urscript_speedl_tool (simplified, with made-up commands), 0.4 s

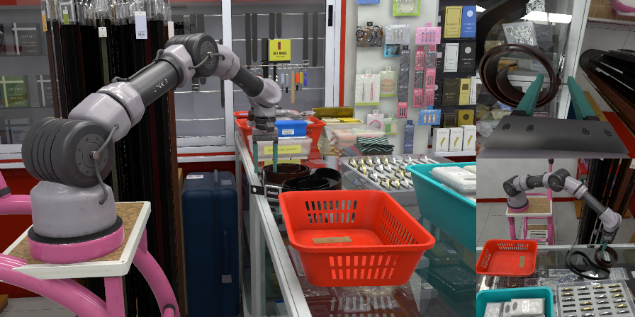R 81 380 1550, 0 100 0, -100 0 -4, 50. Camera 419, 0 22 98, 100 2 0

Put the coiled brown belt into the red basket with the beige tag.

speedl(in_tool([0.000, 0.000, 0.047, 0.00, 0.00, 0.00]), a=5)
rq_move(97)
